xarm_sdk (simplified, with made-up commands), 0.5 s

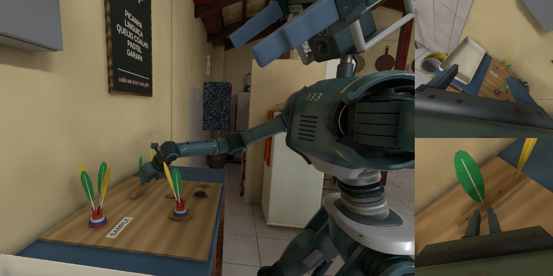R 682 -165 66, 61 -33 -72, -49 -87 -1, 17. L 302 377 467, 82 -3 -57, 22 -91 36, 110. Base. Camera 314 648 396, 13 -98 -16, -99 -14 3
right.set_servo_cartesian([681.7, -165.4, 66.1, -179.1, -44.2, -29.7])
right.set_gripper_position(132)
left.set_servo_cartesian([302.3, 377.4, 466.9, 147.8, -47.4, 38.4])
left.set_gripper_position(850)
base.move(0.0, 0.0, 0.0)

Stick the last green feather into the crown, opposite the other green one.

right.set_servo_cartesian([697.3, -172.1, 56.6, -179.2, -44.1, -37.0])
left.set_servo_cartesian([302.4, 377.6, 466.7, 147.8, -47.4, 38.4])
base.move(0.0, -0.2, 0.0)
